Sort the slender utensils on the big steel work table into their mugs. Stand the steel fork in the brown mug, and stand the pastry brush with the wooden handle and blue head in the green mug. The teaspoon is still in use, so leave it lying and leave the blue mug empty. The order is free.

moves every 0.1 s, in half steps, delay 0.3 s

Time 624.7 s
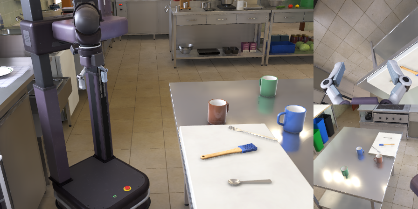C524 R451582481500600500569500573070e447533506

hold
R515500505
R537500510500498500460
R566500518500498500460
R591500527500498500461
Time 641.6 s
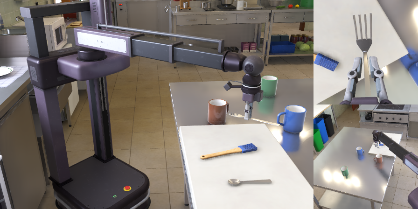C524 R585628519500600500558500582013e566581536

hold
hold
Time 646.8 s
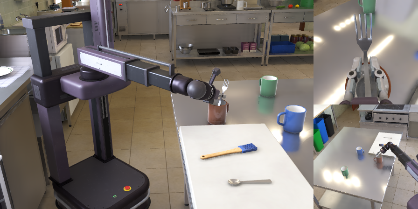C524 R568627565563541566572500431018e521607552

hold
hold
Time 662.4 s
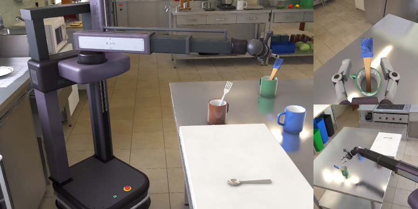C524 R643603636566540564569500428050e587585613

hold
hold
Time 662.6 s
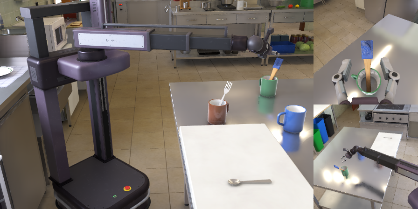C524 R643601636566541563570500428050e587581613

hold
hold
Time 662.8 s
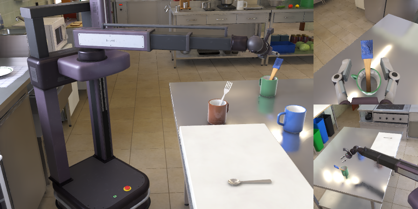C524 R643602636566541563570500428050e587582613

hold
hold
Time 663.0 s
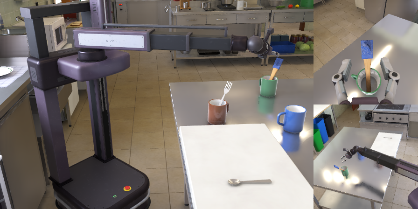C524 R643602636566541563570500428050e587582613

hold
hold
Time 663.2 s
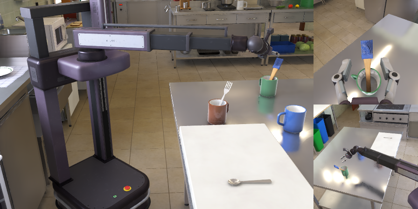C524 R643602636566541563570500428050e587582613

hold
hold
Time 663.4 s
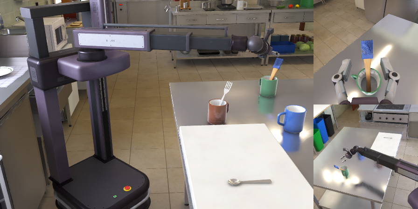C524 R643602636566541563570500428050e587582613

hold
hold
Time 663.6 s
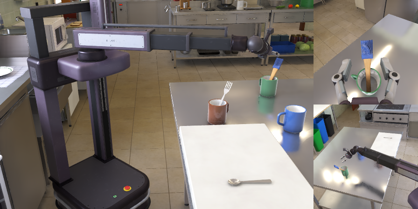C524 R643602636566541563570500428050e587582613

hold
hold
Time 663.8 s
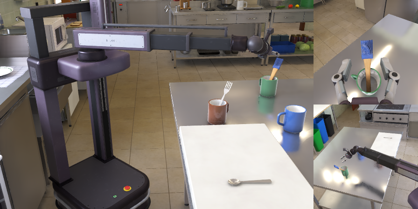C524 R643602636566541563570500428050e587582613

done
